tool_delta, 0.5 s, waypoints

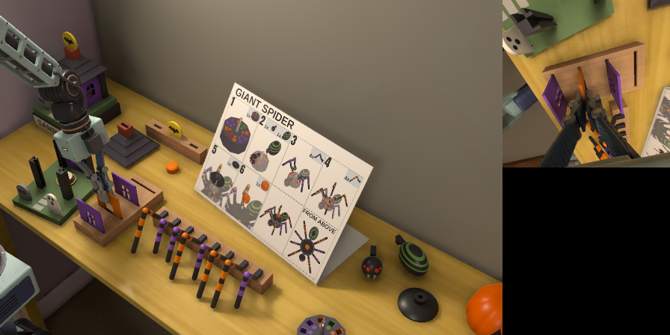R -336 1042 1033, 22 96 -17, 61 0 79, 3. Base. Camera 1131, 0 68 73, 100 0 0

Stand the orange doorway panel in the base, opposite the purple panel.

R492498424500500499497 B500500500
